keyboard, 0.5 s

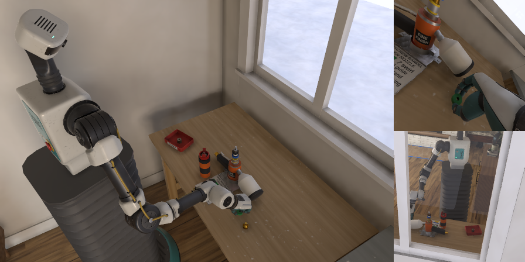R 127 1163 768, 0 100 0, 87 0 50, 22, tips 15 29 124, 23 66 125, 6 66 125, -9 41 57, -21 41 52. Base. Camera 1213, -3 66 75, 100 5 0

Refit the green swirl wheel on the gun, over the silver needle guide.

> r96 w69 x15 thumb 0 3 0 index 1 -2 0 middle 0 -1 0 ring -1 2 -1
